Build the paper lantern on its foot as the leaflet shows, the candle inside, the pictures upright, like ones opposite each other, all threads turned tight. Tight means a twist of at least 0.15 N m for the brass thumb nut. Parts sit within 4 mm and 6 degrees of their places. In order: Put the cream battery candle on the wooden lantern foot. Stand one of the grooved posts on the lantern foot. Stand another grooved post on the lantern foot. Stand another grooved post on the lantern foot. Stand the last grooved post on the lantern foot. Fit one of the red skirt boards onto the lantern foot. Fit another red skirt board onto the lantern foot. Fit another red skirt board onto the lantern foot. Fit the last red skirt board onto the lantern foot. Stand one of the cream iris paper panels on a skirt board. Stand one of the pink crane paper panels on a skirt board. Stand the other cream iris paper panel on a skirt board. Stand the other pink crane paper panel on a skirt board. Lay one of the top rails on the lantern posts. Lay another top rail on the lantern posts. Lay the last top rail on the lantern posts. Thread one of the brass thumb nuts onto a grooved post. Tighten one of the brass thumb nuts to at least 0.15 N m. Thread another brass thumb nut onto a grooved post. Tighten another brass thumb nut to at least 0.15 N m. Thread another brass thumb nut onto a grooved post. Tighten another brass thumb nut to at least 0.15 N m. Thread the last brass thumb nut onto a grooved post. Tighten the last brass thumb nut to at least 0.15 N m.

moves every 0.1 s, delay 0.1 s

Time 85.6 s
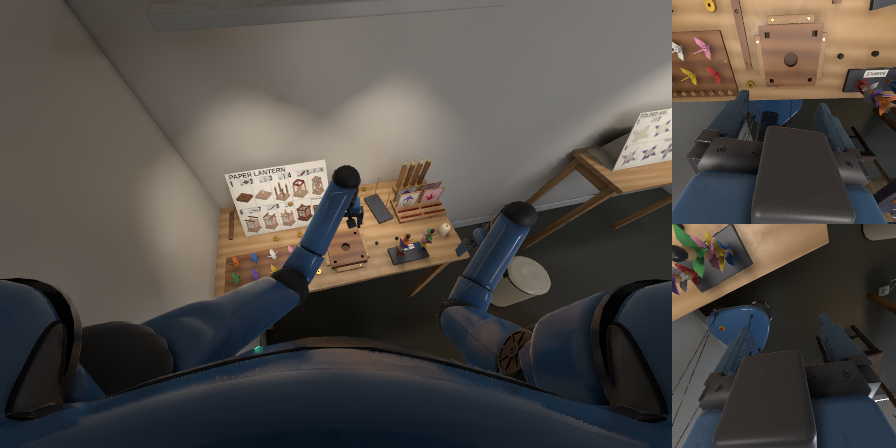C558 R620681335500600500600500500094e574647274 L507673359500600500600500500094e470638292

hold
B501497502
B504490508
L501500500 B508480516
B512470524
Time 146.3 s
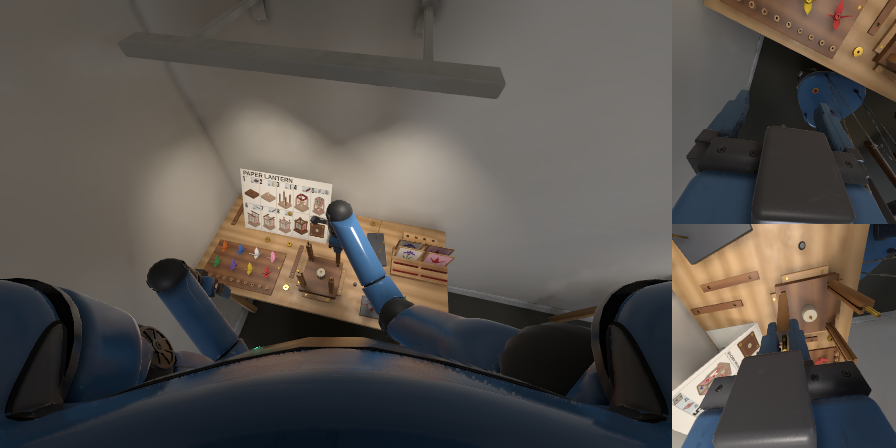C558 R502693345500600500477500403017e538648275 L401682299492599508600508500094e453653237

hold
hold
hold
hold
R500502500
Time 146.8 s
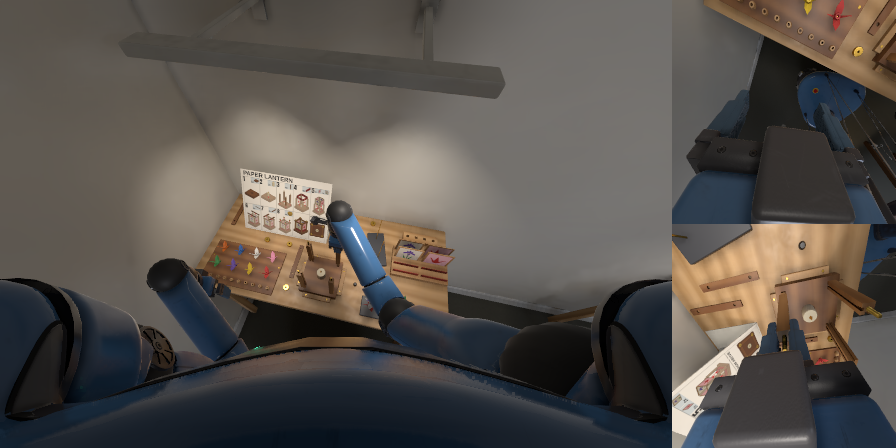C558 R502694345500600500477500403017e538648275 L401682299492599509600508500094e453653238

R500504499
R500506499
R500507499
R500508500
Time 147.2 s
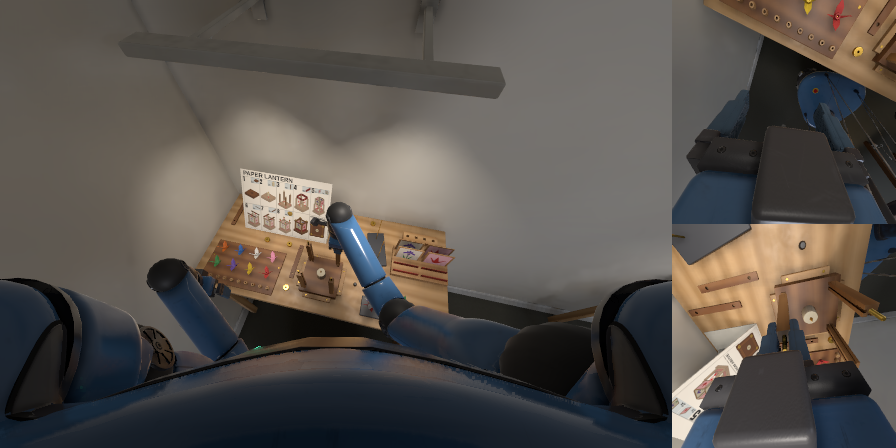C558 R502696345500600500477500403017e539648275 L401682299492599509600508500094e453653238

R500509500
R500510500
R500510500
R500508500
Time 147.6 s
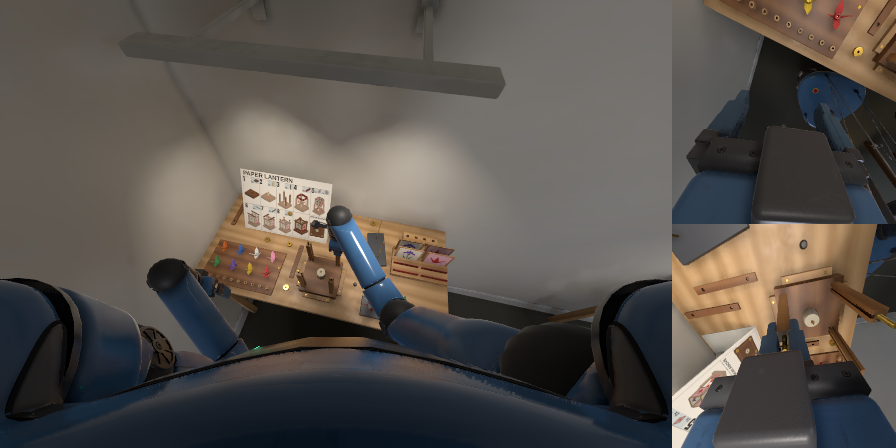C558 R502701345500600500477500403017e539648274 L401682299492599509600508500094e453653238

R500506500500500500511
R500504500
hold
hold
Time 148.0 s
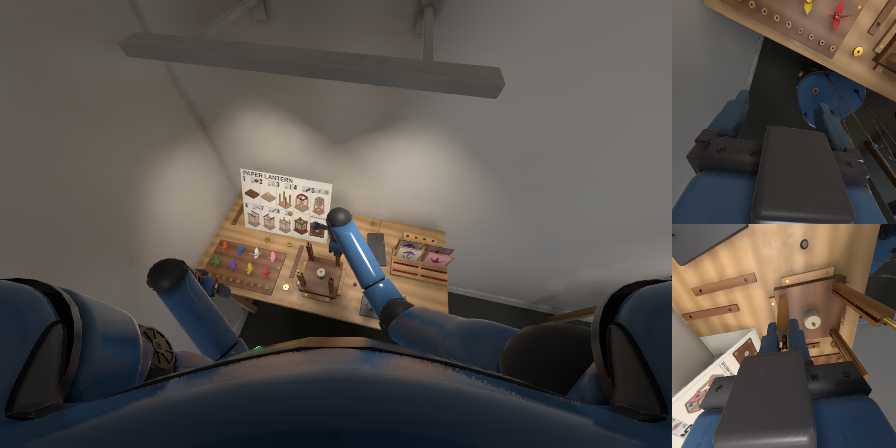C557 R502702345500600500477500403017e539648275 L401682299492599509600508500094e453653238

hold
hold
hold
hold
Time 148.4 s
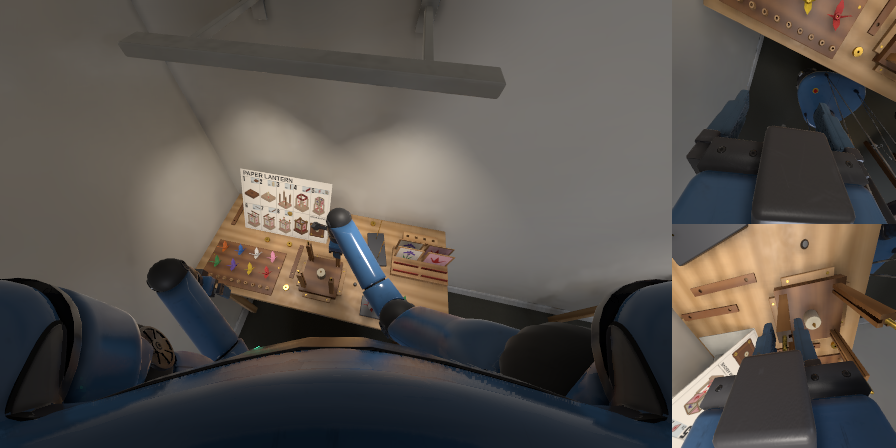C558 R502703345500600500477500403028e539648274 L401682299492599508600508500094e453653237

R501488499500500500487
R501475499
R502463500
R507459501501500500500
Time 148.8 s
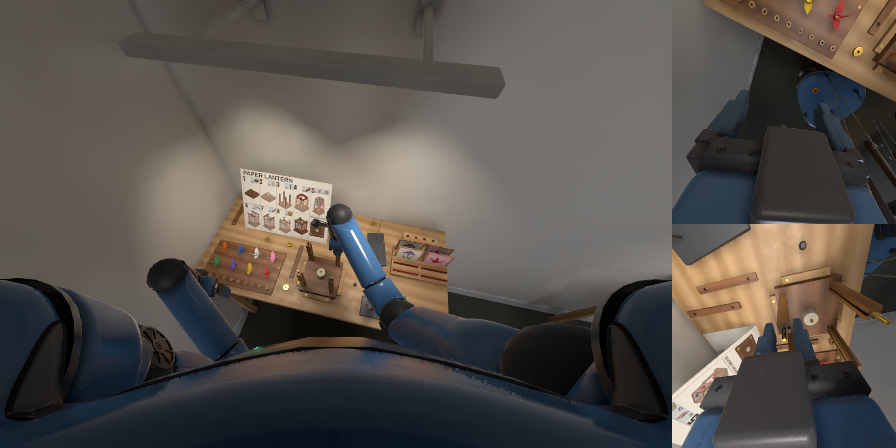C558 R502693345500600500477500403015e539648275 L401682299492599509600508500094e453653238

R525474501
R544495500502500499500
R553507500502500499500
R554511501502500499500
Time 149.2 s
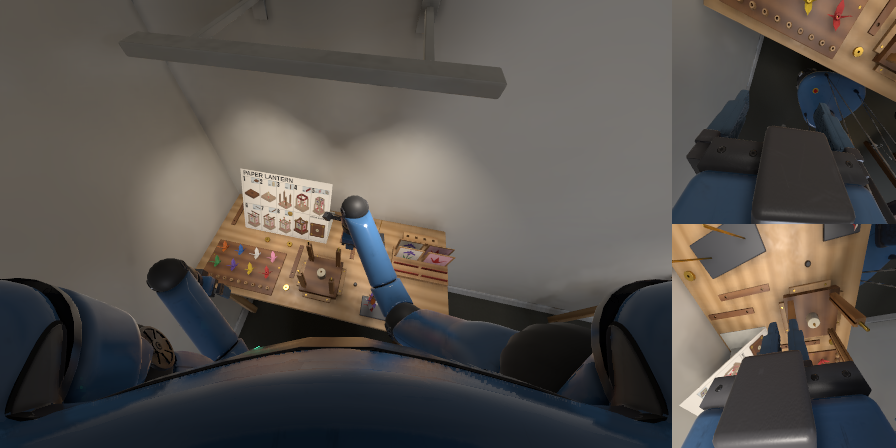C558 R519687345500600503477503403015e545650271 L401682299493599509600507500094e453653238

R554512501503500499500
R553512501503499499500
R552512501503499499500
R552513501503500498500
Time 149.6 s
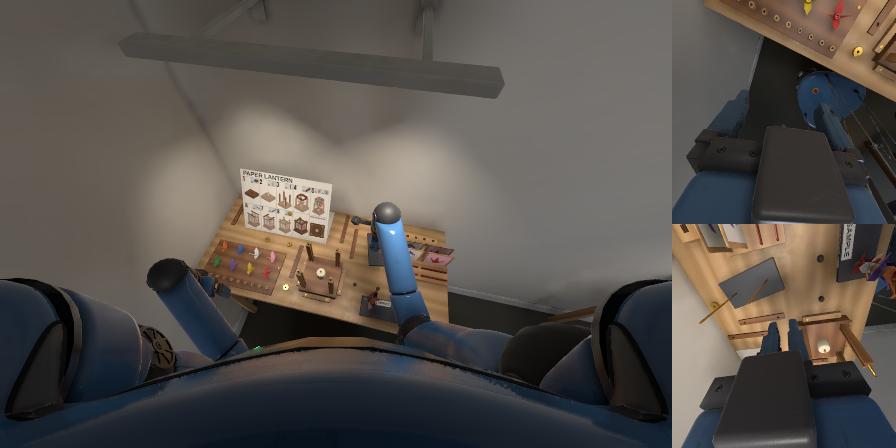C558 R542693346501600507478507403015e551652264 L401682299493599509600507500094e453653238

R552516501503500498500
R551519501503500499500
R550521501503500499500
R547524501503500499500
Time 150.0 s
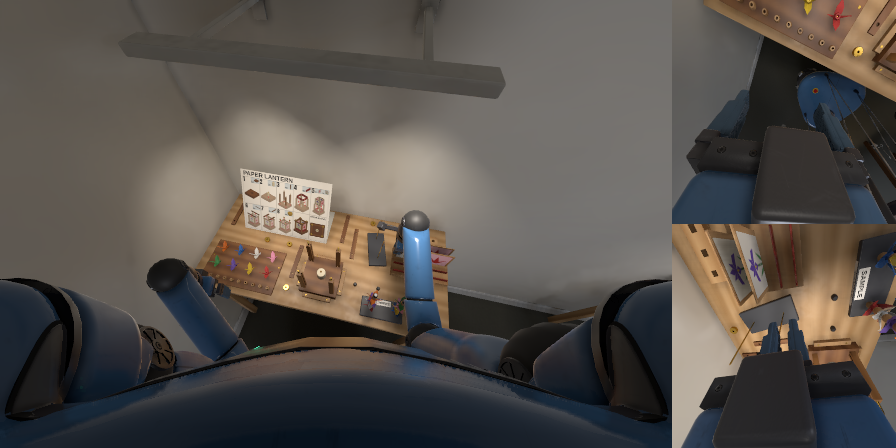C558 R564701346502599511478512403015e555653261 L401682299493599509600507500094e453653238

R539532501502500499500
R528540501
R514544501501500499500
R504543501
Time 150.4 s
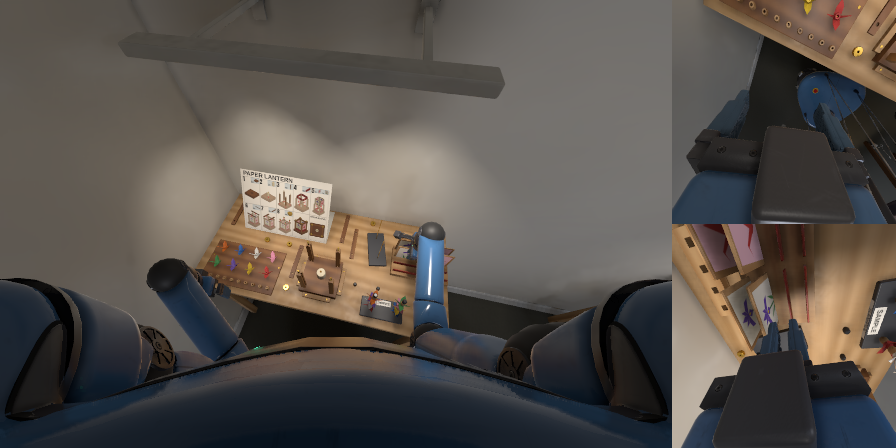C558 R577717347502599513478513403015e557653261 L401682299492599509600508500094e453653238

R500534500
R499522500
R499512500
R500507500
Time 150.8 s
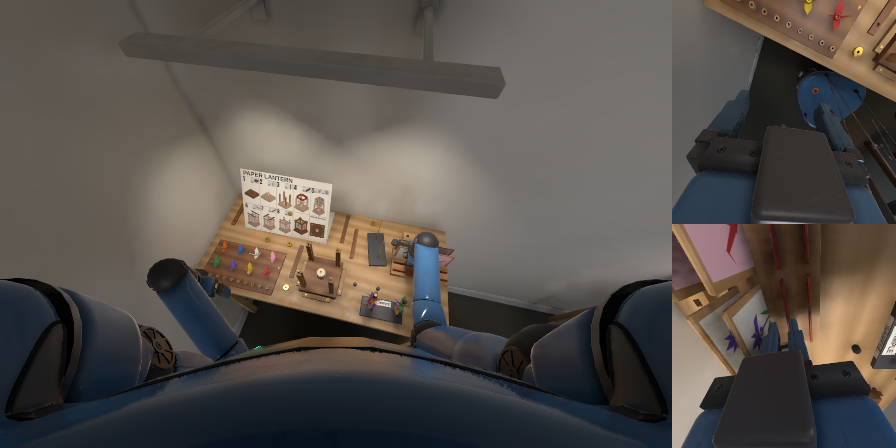C558 R577728347503599514478514403015e558652263 L401682299492599509600508500094e453653238

R500504500
R500502500
hold
hold
R499508499
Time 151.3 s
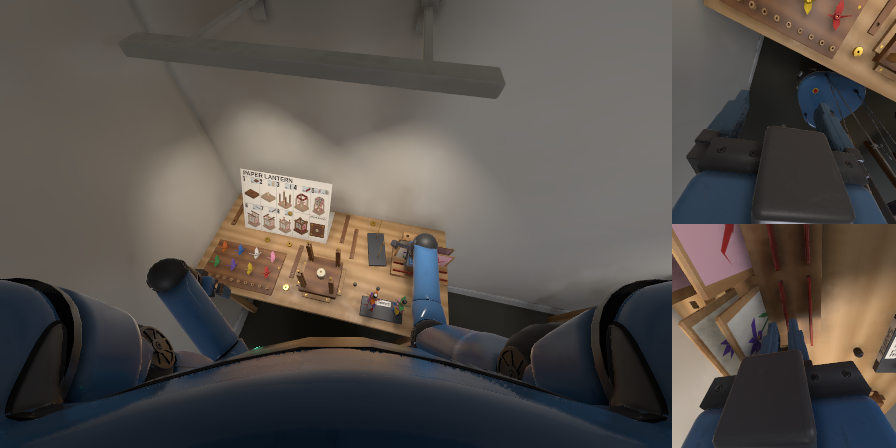C558 R577730347503599514478514403015e558652263 L401682299492599509600508500094e453653238

R499515499
R500515499500501499500
R500511500
R500506500500500500500
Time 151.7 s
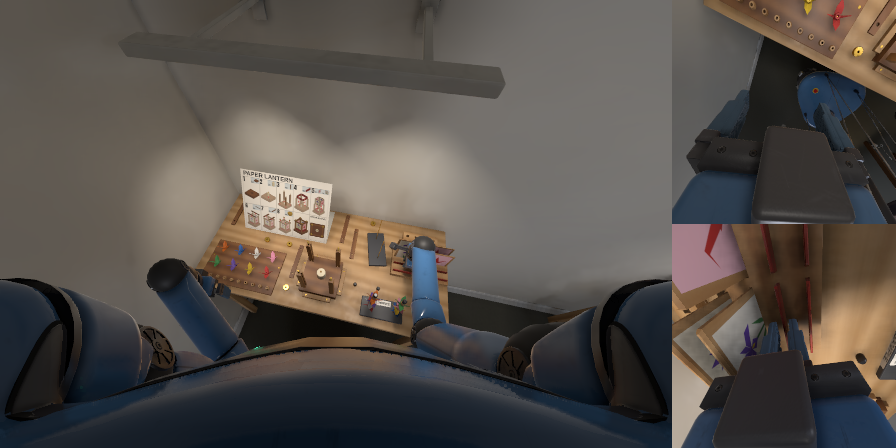C558 R577735346504599513478514404015e558652265 L401682299492599509600508500094e453653238

R500501500
hold
R500499499500500500485
R500500500
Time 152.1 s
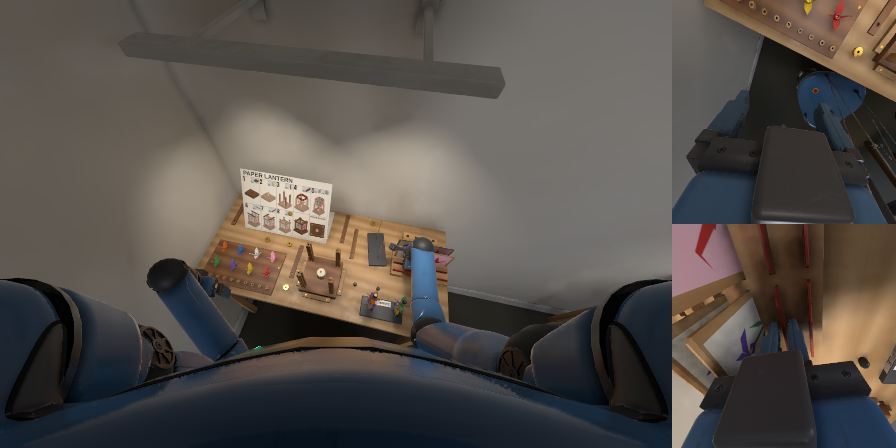C558 R577736347503599514478514404015e558652265 L401682299492599509600508500094e453653238

R500500500
hold
hold
hold
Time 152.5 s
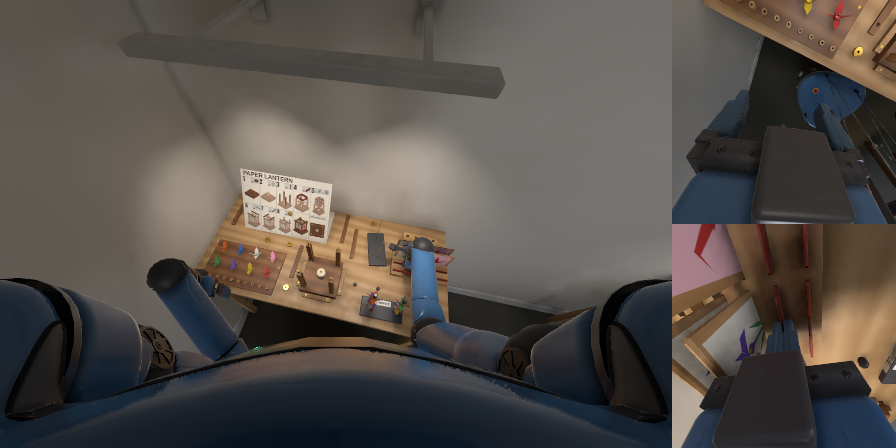C558 R577736346503599513478514403003e558652265 L401682299492599509600508500094e453653238

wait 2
R500495500495500501500
R500490500490500503500
R500481500492500502500
R499474500
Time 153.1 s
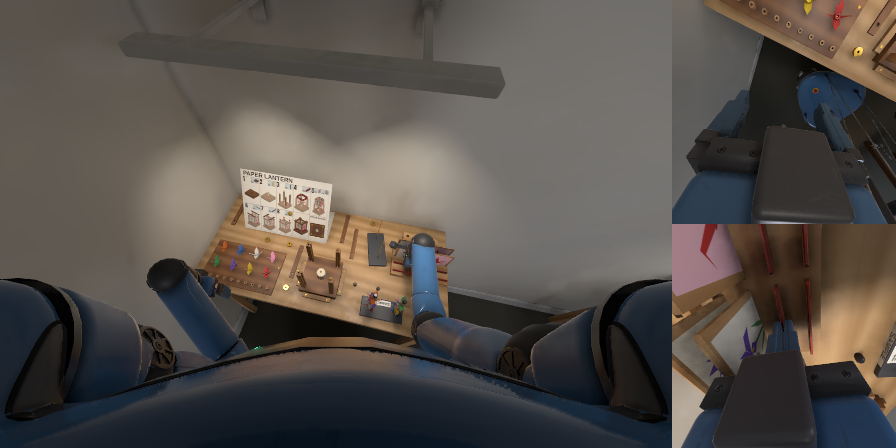C558 R577733346501600504478504403003e559651269 L401682299492599508600508500094e453653237

R499463500
R496455498500499500500
R483458497499493500500
R469465497499487500500
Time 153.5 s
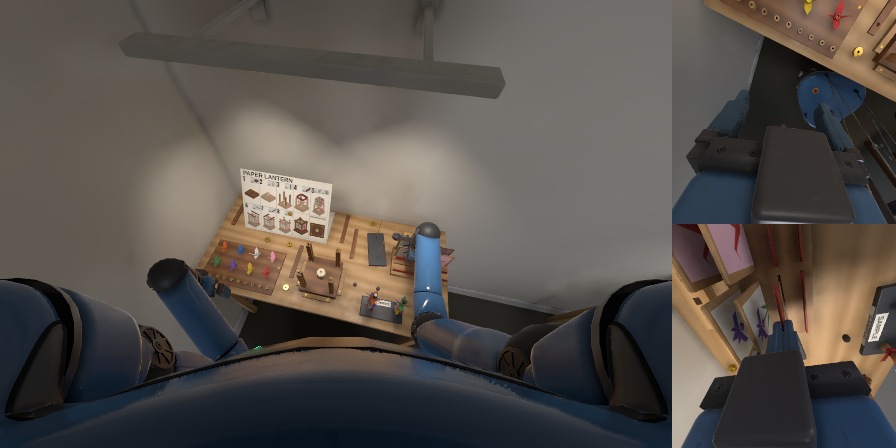C558 R575716346501600504480504402003e558652266 L401682299492599509600508500094e453653238

R461473497499484500500
R457479496499482501500
R455481496499481501500
R455481495499481500500
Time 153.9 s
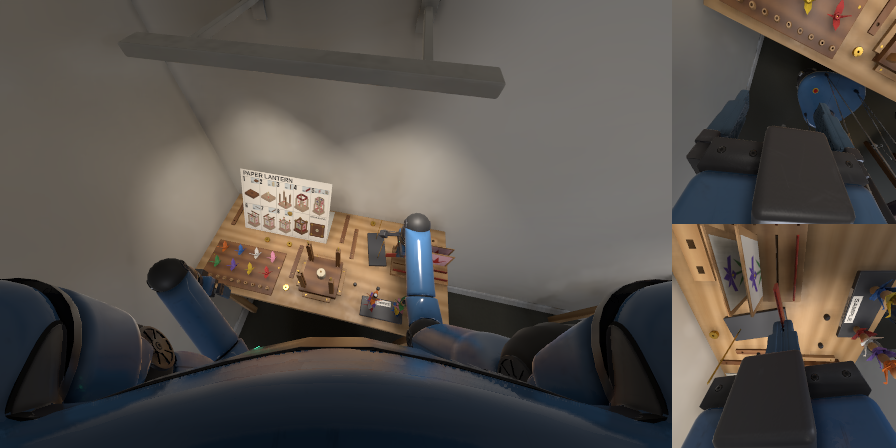C558 R558705345500600503505503400003e554652263 L401682299492599508600508500094e453653237

R455481495499481500500
R455480496499481501500
R455480496499482501500
R455481496499482500500
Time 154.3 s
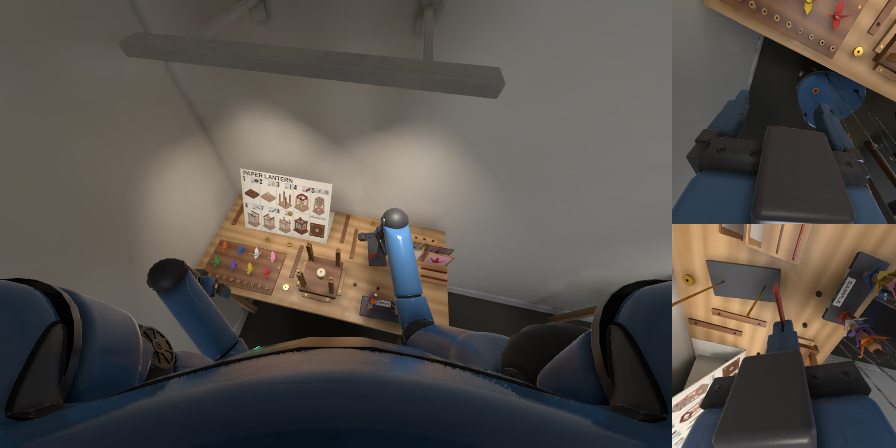C558 R538696343500600502533502406003e550652265 L401682299492599509600508500094e453653238

R455480496499481500500
R455480496500481501500
R455481496500481501500
R456482496500482500500
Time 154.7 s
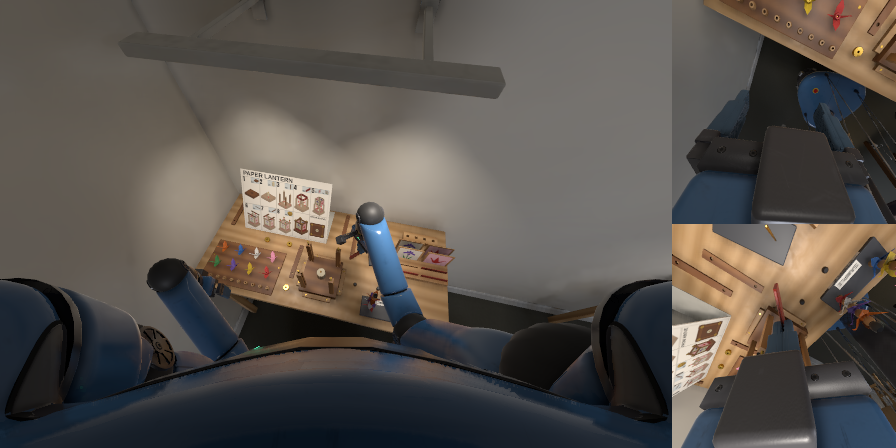C558 R519687341500600502558502419003e545651269 L401682299492599508600508500094e453653238

R457485496501482500500
R457489496501482501500
R456492496500482501500
R456494496499481500500
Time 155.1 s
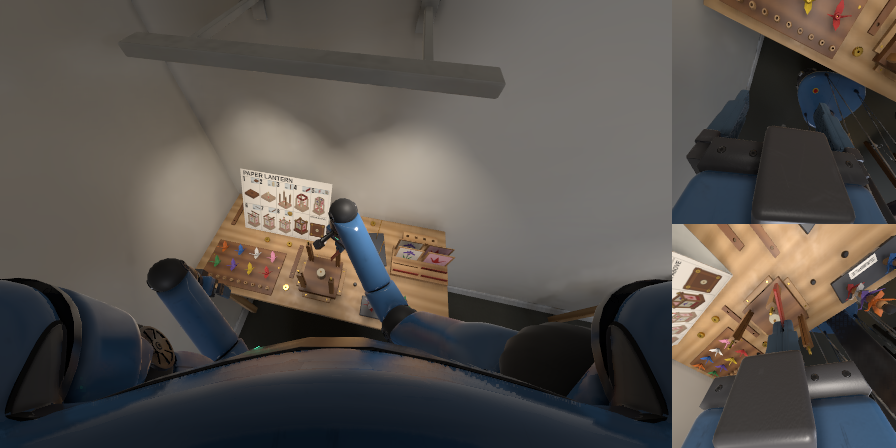C558 R499682339499600502578502438003e537648273 L401682299492599508600508500094e453653238

R456495496499481499500
R456495497498482499500
R457496497499483500500
R460499496500484500500
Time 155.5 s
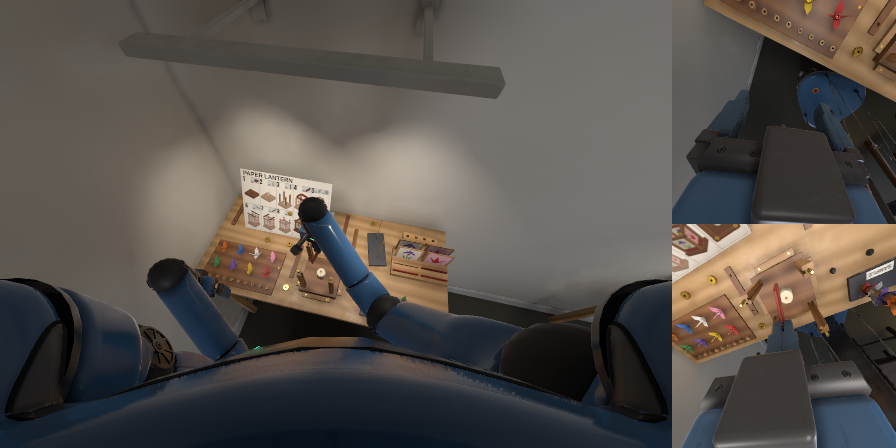C558 R480680338501600500593499463003e526643279 L401682299492599509600508500094e453653238

R472510497500488500500
R486519498500493501500
R495520499
R499517500
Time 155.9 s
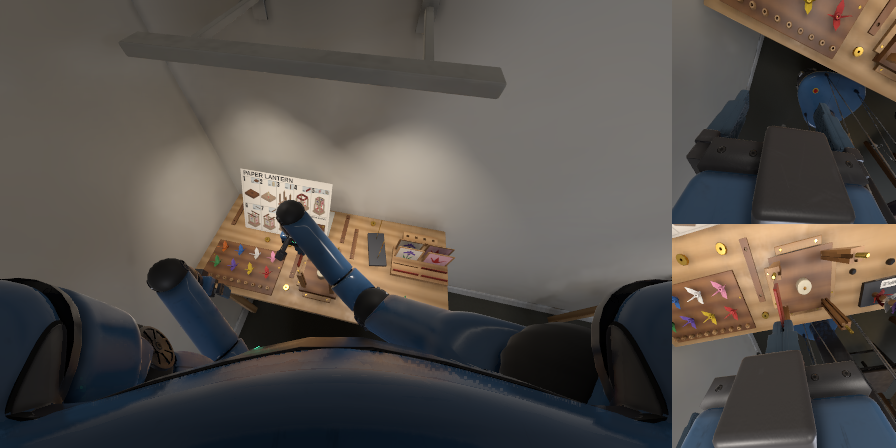C558 R469685337500600500597500477003e523642279 L401682299493599509600507500094e453653238

R501512500500500500500
R501507500
R500504500
hold
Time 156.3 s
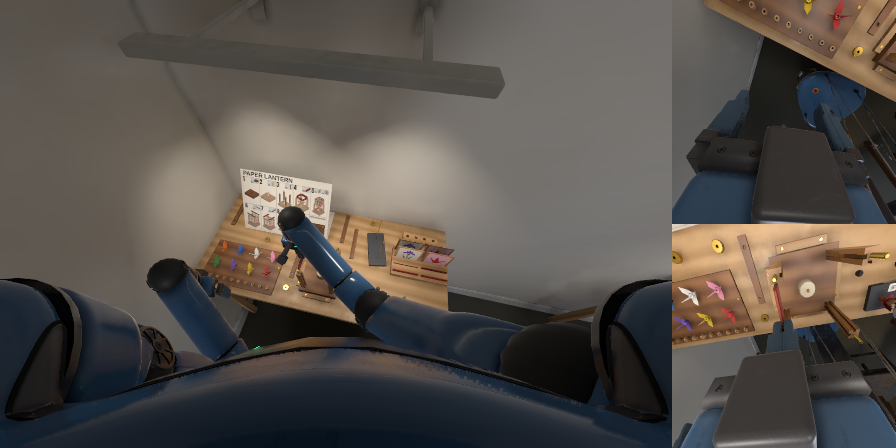C558 R469690337500600500597500478003e523642279 L401682299492599509600508500094e453653238

hold
hold
R501501500500500501500
R501502500
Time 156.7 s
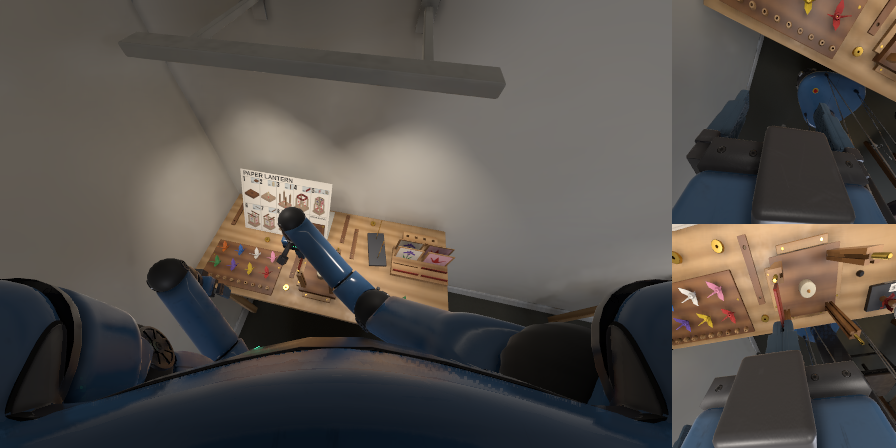C558 R469690337500600500597500477003e523642279 L401682299492599509600508500094e453653238

R501503500500500501500
R500504499
R500504499
R500504500
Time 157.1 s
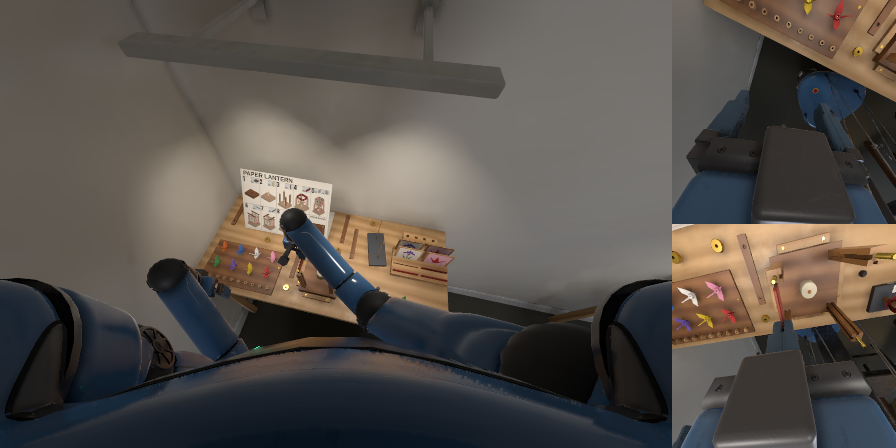C558 R469692337499600500597501477003e524643278 L401682299492599509600508500094e453653238

R500504500
R500504500
hold
hold
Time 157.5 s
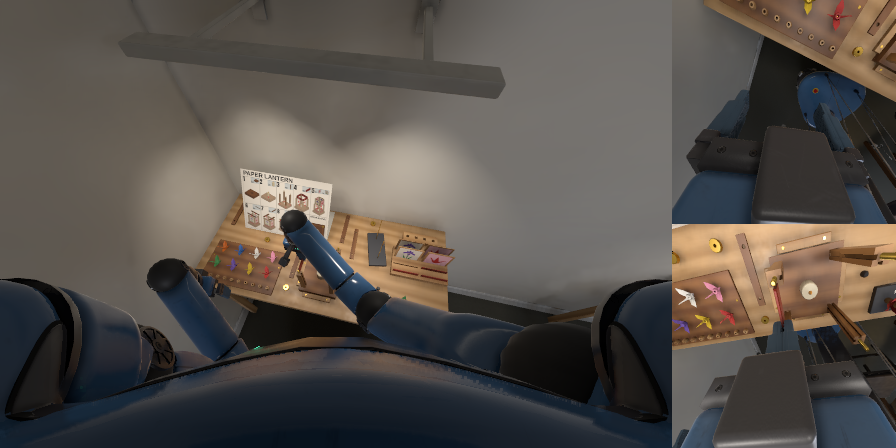C558 R469694337499600500597501477003e524643278 L401682299492599509600508500094e453653238

hold
R500511500
R500522500
R500530500
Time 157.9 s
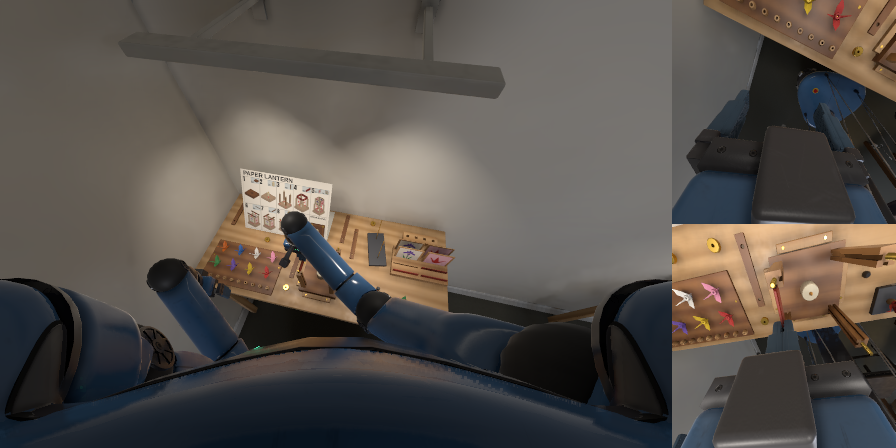C558 R469698337499600500597501477003e524643278 L401682299492599509600508500094e453653238

R500534500
R500537500
R500537500
R500536500
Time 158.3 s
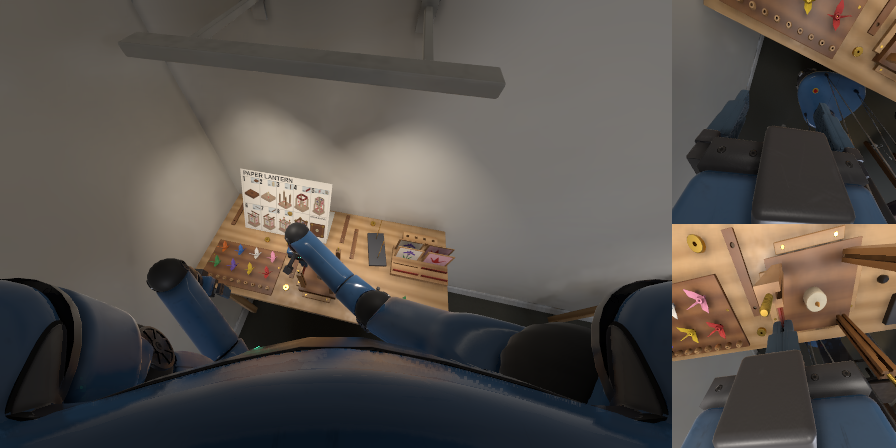C558 R469715337499600500597501477003e523642279 L401682299492599509600508500094e453653238

R500534500
R500528500
R500520500
R500513500
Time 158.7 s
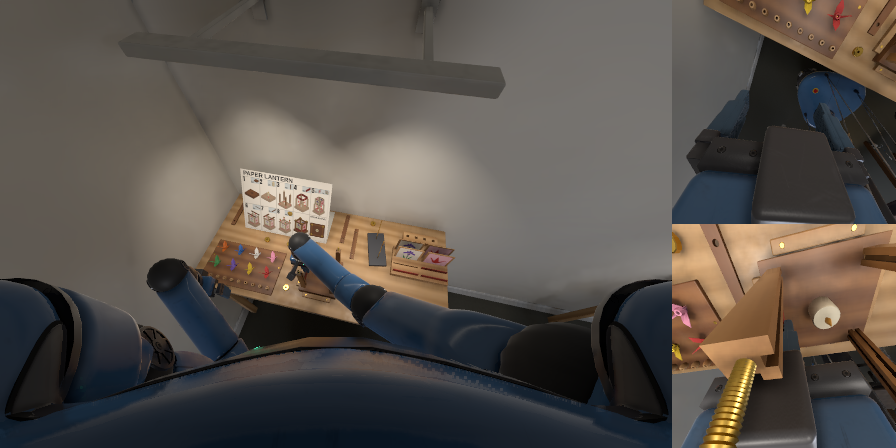C558 R469727337499600500597501477003e520640282 L401682299492599509600508500094e453653238

R500508500501500500512
hold
hold
hold
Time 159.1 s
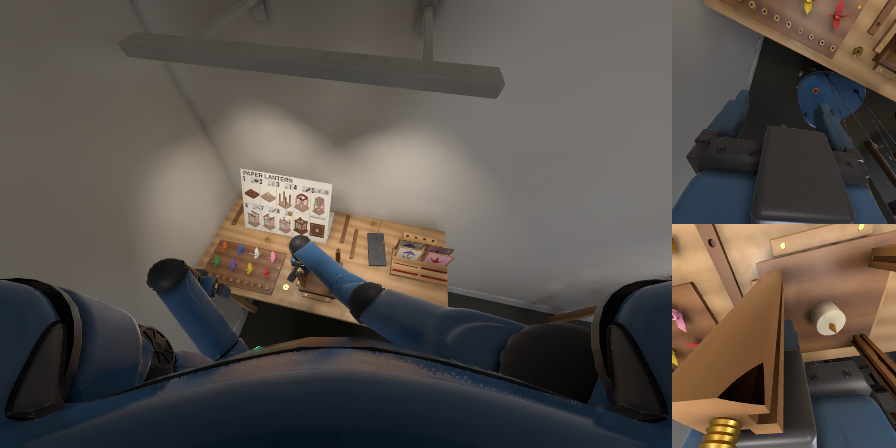C558 R469729337499600501597501478010e519639283 L401682299492599509600508500094e453653238

R500501500
hold
hold
hold
R500488499
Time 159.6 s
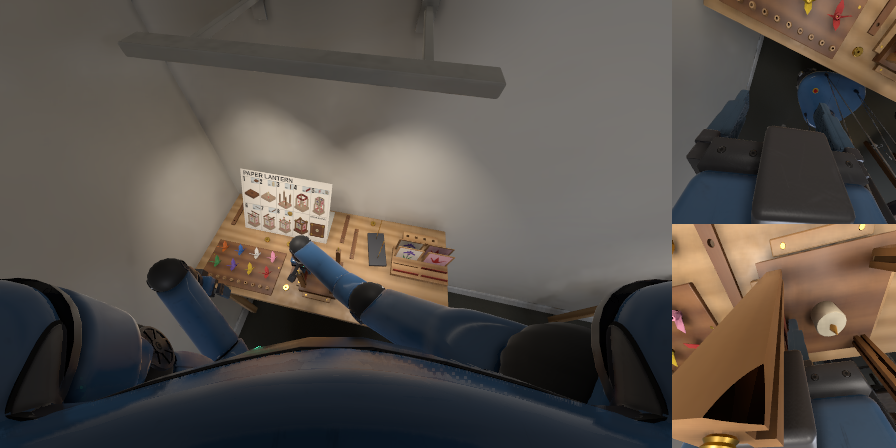C558 R469730337499600501597501477015e520639282 L401682299492599509600508500094e453653238

R500475500
R501462500
R503454499500499500500
R515460495499494500500
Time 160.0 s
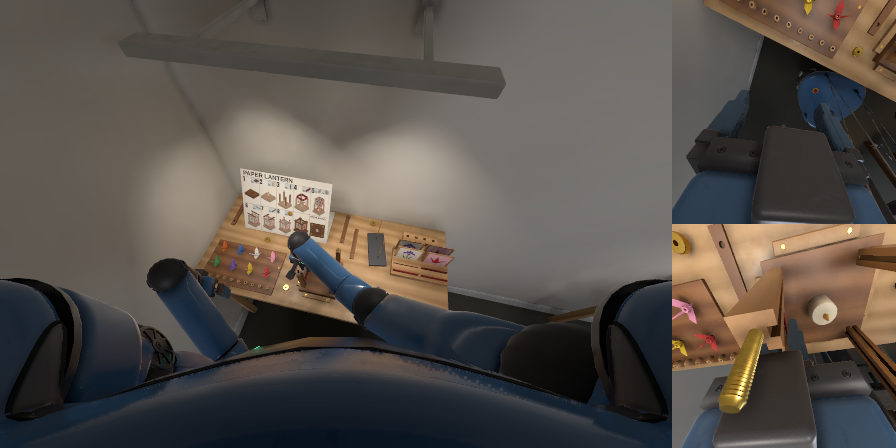C558 R469717337499600501597501478015e524643278 L401682299493599508600507500094e453653238

R530474492499488500500
R540489490500484500500
R544499488500482499500
R546504489500481499500
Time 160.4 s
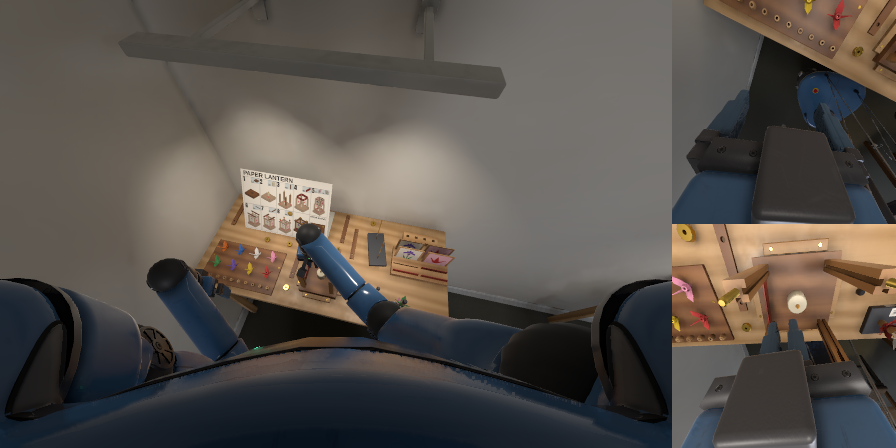C558 R483707333498600501600502497015e536649269 L401682299493599509600507500094e453653238

R546504490500480499500
R546503491499481499500
R545504492499481499500
R545506494500481499500
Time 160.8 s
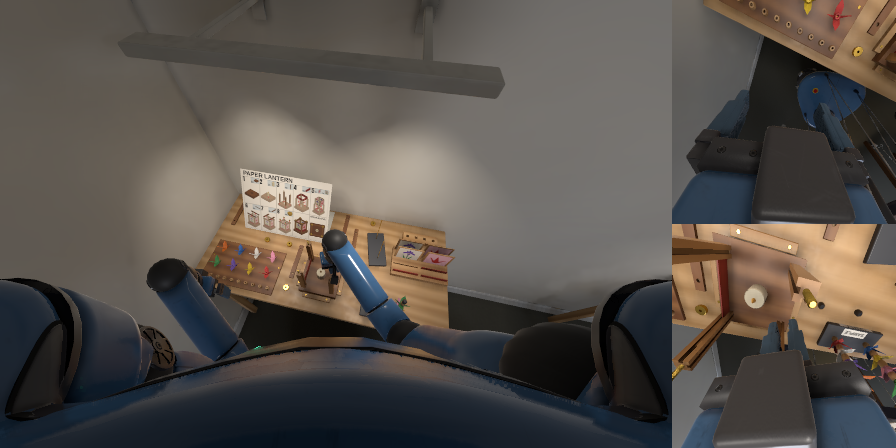C558 R503709329499600500597501526015e546653259 L401682299493599509600507500094e453653238

R545507496500481499500
R545508498500481500500
R545509500501481500500
R544510502501481499500
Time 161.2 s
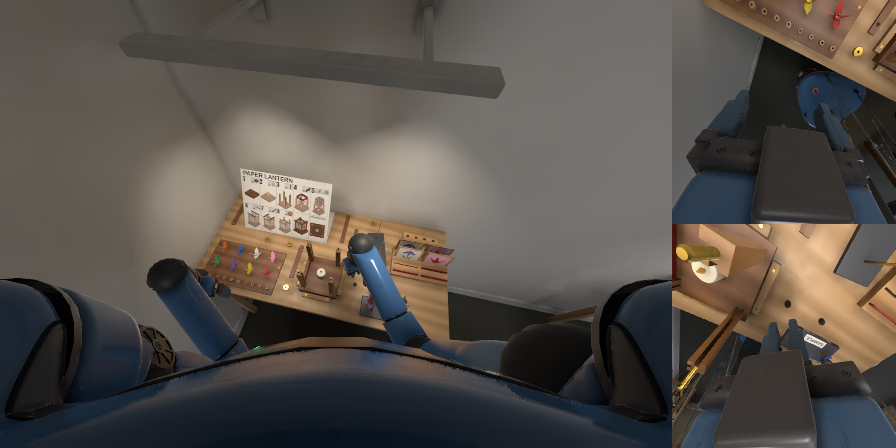C558 R523712327498600500585502553015e552654252 L401682299493599509600507500094e453653238

R544510503500481499500
R545510505500481499500
R545509507500481499500
R545509509501481499500
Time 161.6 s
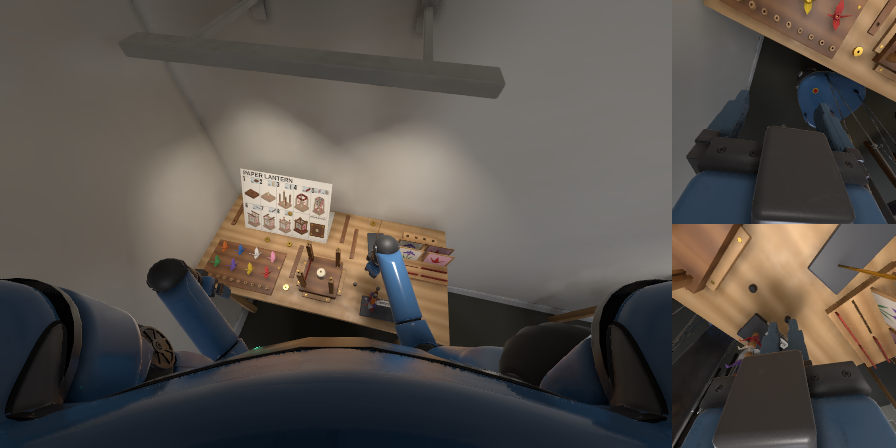C558 R542716329499600499566501575015e553654250 L401682299493599509600507500094e453653238

R545509510501481499500
R545509511500481499500
R544510513500481499500
R542512513501482499500
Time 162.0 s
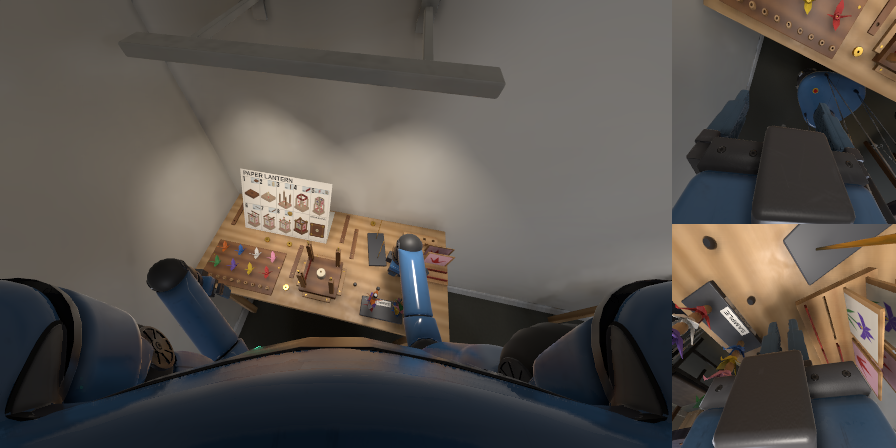C558 R562721333499600500541501591015e555654256 L401682299493599509600507500094e453653238

R538513511501485499500
R525515508500490499500
R511516504500495499500
R503512502
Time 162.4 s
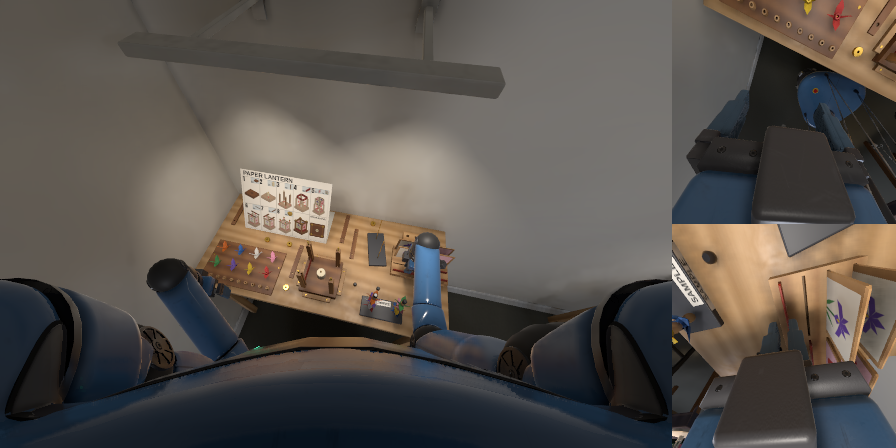C558 R576727337499600500523500597015e557653261 L401682299492599509600508500094e453653238

R501507501
R500504500
hold
hold
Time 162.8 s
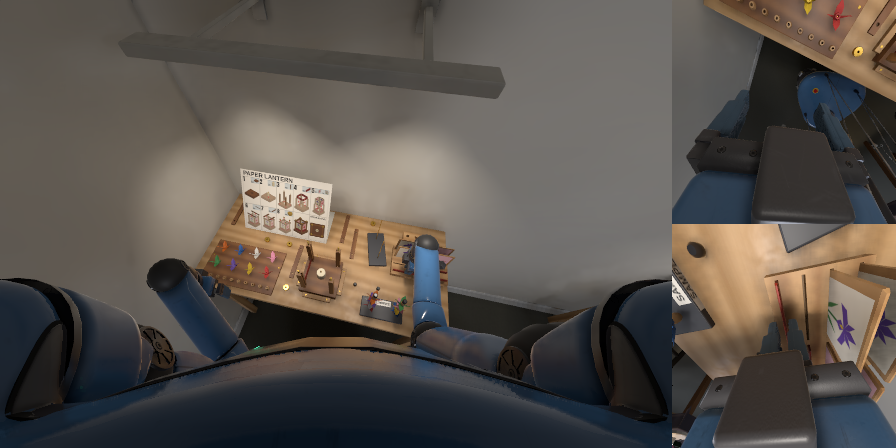C558 R576730337500600500522500598015e558653262 L401682299492599509600508500094e453653238

R500500501
hold
hold
R500507500
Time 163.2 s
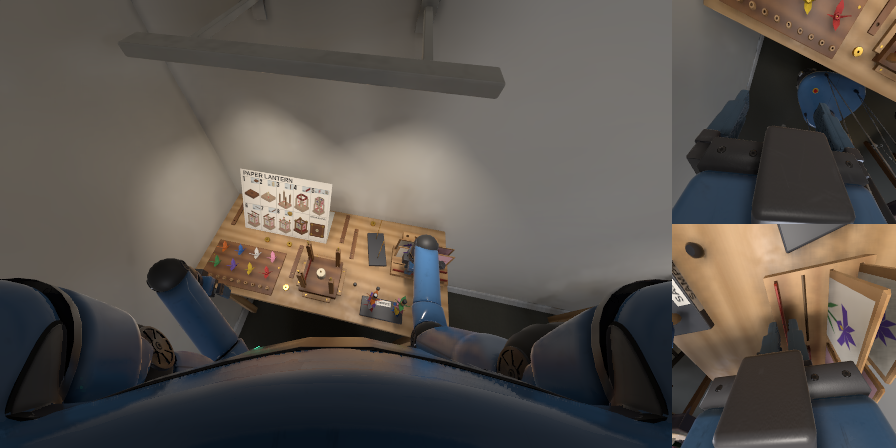C558 R576730338500600500522500597015e558652262 L401682299492599509600508500094e453653238

R500514500
R500514499
R500510499
R500505500
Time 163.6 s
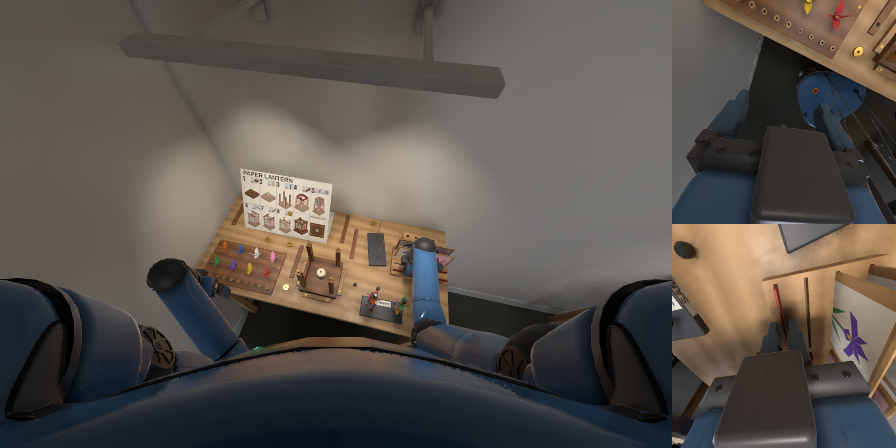C558 R576736337500600500522500597015e558652264 L401682299492599509600508500094e453653238

hold
hold
R500499500500500500485
R500500500
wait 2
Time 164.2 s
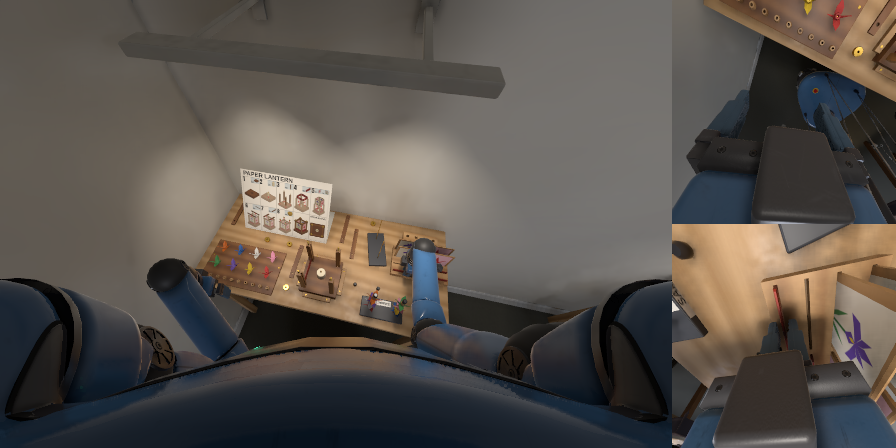C558 R576736338500600500522500597015e558652264 L401682299492599509600508500094e453653238

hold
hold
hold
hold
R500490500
